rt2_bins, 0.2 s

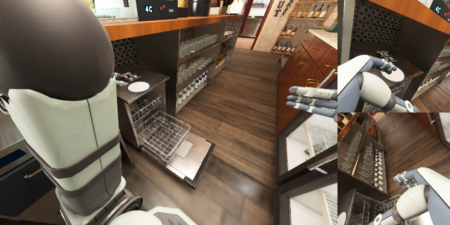R 433 -45 1018, 23 96 -19, 86 -29 -42, 81, tips 13 -10 103, 18 89 104, 3 90 105, -11 90 102. L 348 451 939, 89 -25 -37, -28 -96 -1, 75, tips 13 6 104, 20 -80 107, 5 -84 105, -9 -34 55. Camera 119 49 1142, 60 44 -67, 59 -81 0

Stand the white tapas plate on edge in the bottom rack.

0 135 149 136 128 128 128 0 128 128 128 128 128 128 128 128 128 128 128 128 159 139 129 132 154 128 70 128 122 128 128 131 128 128 134 128 128 128 128
